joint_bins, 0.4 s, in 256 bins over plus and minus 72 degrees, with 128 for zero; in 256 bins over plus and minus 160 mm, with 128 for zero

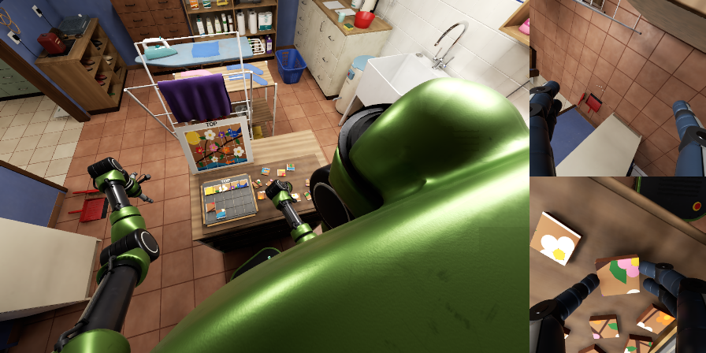R joints 12 -20 100 -40 -69 -99, 321 -339 54, 0 0 -100, -15 99 0, 48, tips 0 -30 146, 12 32 147, -12 37 147. L joints 0 37 56 0 -104 0, 727 221 214, 48 0 -88, -88 0 -48, 126, tips 0 75 145, 12 -74 147, -12 -74 147. Torso joints 830. Base. Head -37 61. Camera 86 -39 987, 38 -29 -88, -60 -80 0

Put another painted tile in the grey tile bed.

102 146 116 128 97 156 59 128 132 127 128 124 127 128 124 127 128 128 128 128 128 128 255 128 128 128 128 128 128 128 128 128 128 128 128 128 128 128
